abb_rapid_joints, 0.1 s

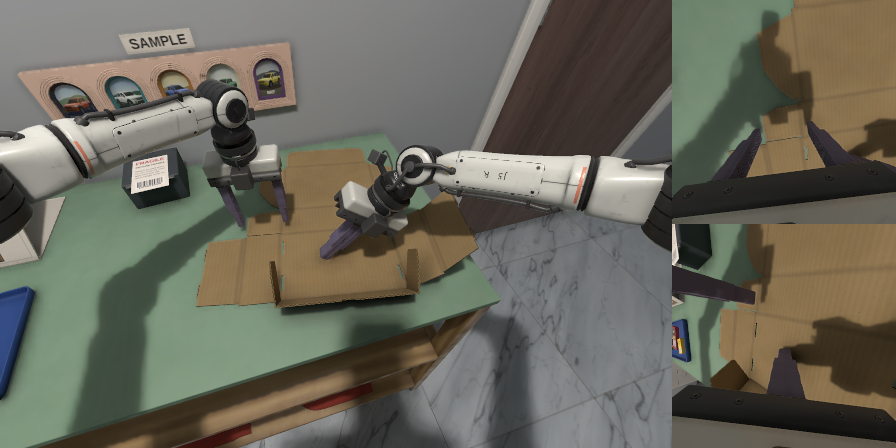R joints 77 27 -100 79 -68 48 -146, 500 2 776, -3 58 -81, 6 -81 -58, 0. L joints 81 20 -92 59 88 -79 43, 583 140 794, 0 -5 -100, 7 -100 5, 85. Torso joints 321. Base. Head -2 50. Camera 144 -3 1286, 64 -2 -77, -4 -100 0
T_ROB_R: MoveAbsJ [77.0,27.3,-99.7,78.7,-68.5,47.9,-145.9], vmax, fine, tool0;
T_ROB_R: g_MoveTo 0.0;
T_ROB_L: MoveAbsJ [80.9,19.9,-92.0,59.1,87.6,-79.4,43.4], vmax, fine, tool0;
T_ROB_L: g_MoveTo 84.6;
Set_torso [320.7];
Set_base [0.0,0.0,0.0];
Set_head [-2.1,50.1];

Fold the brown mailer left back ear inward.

T_ROB_R: MoveAbsJ [75.9,26.2,-100.5,77.2,-69.2,47.3,-146.2], vmax, fine, tool0;
T_ROB_R: g_MoveTo 0.4;
T_ROB_L: MoveAbsJ [80.7,19.3,-91.9,57.7,87.6,-79.3,42.6], vmax, fine, tool0;
Set_torso [319.6];
Set_base [-0.1,0.1,0.0];
